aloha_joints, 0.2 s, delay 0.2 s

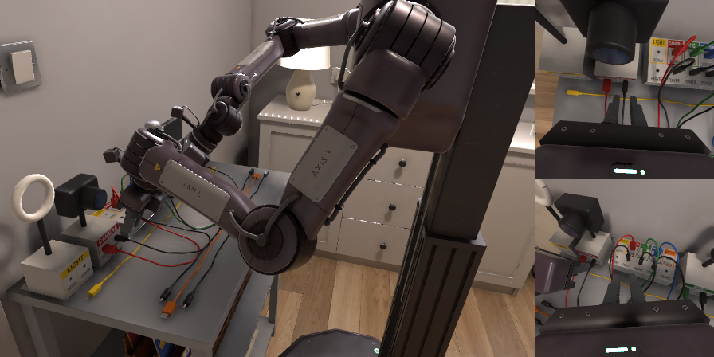R joints 79 27 -107 102 -32 -45 121, 549 21 142, 65 27 -71, 39 -92 0, 17. L joints 23 22 -25 91 -62 -68 86, 565 154 86, 42 0 -91, -1 -100 0, 18. Torso joints 784. Base. Camera 125 759 567, 19 -87 -45, -97 -24 5
[0.402, 0.385, -0.434, 1.592, -1.074, -1.194, 1.508, 0.16, 1.375, 0.474, -1.860, 1.780, -0.556, -0.783, 2.105, 0.15, 0.784, 0.000, 0.000, 0.000]

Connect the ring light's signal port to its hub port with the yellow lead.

[0.363, 0.355, -0.399, 1.596, -0.997, -1.325, 1.630, 0.16, 1.462, 0.672, -1.907, 1.894, -0.664, -0.630, 2.005, 0.48, 0.784, 0.000, 0.000, 0.000]
